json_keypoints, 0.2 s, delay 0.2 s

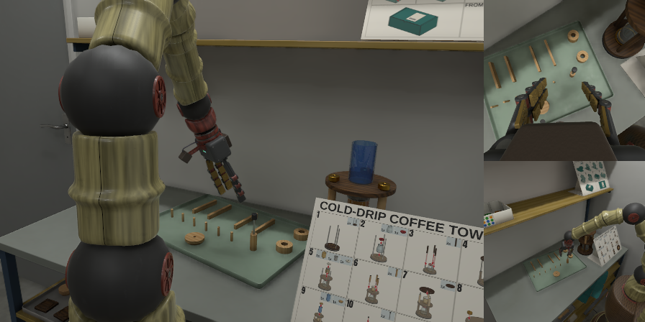R 629 -17 1011, 28 -30 -91, -73 -68 0, 78. Base. Camera -361 -225 1397, 94 17 -28, 19 -98 2
{"arm": {"points": [595.3, 19.0, 1120.4, 665.0, 16.5, 1011.1, 593.5, -50.6, 1011.0]}, "base": [0.0, 0.0, 0.000]}

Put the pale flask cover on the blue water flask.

{"arm": {"points": [612.4, 97.0, 1060.8, 679.8, 104.4, 950.3, 615.9, 30.1, 949.8]}, "base": [0.1, -0.1, 0.000]}
